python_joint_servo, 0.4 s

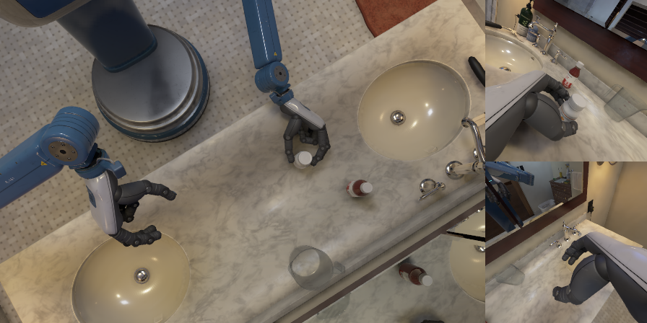R joints 59 32 -55 125 30 -111 136, 714 -79 387, 43 48 -77, 52 -82 -22, 75, tips 21 19 177, 34 115 178, 8 115 178, -14 57 93, -30 56 85. L joints 0 33 -20 98 -24 -29 135, 776 336 48, 74 -53 -42, -58 -81 0, 50, tips 21 -29 177, 34 -98 178, 9 -102 178, -14 -57 94, -30 -56 85. Torso joints 543. Camera 780 104 1247, -8 5 -100, 52 85 0
right.servo_j([1.024, 0.557, -0.961, 2.186, 0.532, -1.944, 2.378])
right.gripper.move(0.075)
right.move_thumb(0.021, 0.019, 0.177)
right.move_index(0.034, 0.115, 0.178)
right.move_middle(0.008, 0.115, 0.178)
right.move_ring(-0.014, 0.057, 0.093)
right.move_little(-0.030, 0.056, 0.085)
left.servo_j([0.001, 0.584, -0.342, 1.702, -0.420, -0.498, 2.357])
left.gripper.move(0.050)
left.move_thumb(0.021, -0.029, 0.177)
left.move_index(0.034, -0.098, 0.178)
left.move_middle(0.009, -0.102, 0.178)
left.move_ring(-0.014, -0.057, 0.094)
left.move_little(-0.030, -0.056, 0.085)
torso.move(0.543)

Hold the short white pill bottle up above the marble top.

right.servo_j([1.168, 0.455, -1.175, 2.122, 0.580, -1.976, 2.422])
right.move_thumb(0.022, 0.018, 0.177)
left.servo_j([0.002, 0.595, -0.345, 1.718, -0.406, -0.511, 2.354])
left.gripper.move(0.029)
left.move_thumb(0.024, -0.061, 0.169)
left.move_index(0.032, -0.084, 0.174)
left.move_middle(0.009, -0.086, 0.173)
left.move_ring(-0.014, -0.057, 0.089)
left.move_little(-0.029, -0.056, 0.081)
torso.move(0.542)
